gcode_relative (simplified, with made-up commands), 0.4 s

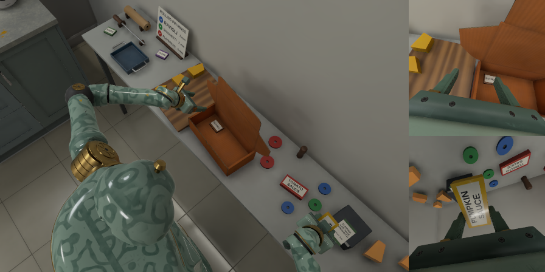R 523 -282 209, 71 -6 -70, 9 100 1, 52. L 515 396 156, 71 -5 -70, -8 -100 -1, 80. Base. Camera 89 -204 1227, 29 37 -88, 79 -62 -1

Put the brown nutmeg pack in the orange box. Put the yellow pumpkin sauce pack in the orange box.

T1 G91 G1 X0.0 Y0.0 Z0.0 A0.0 B0.0 C0.0 S48.0
M100 (base) -4.5 52.5 -0.9
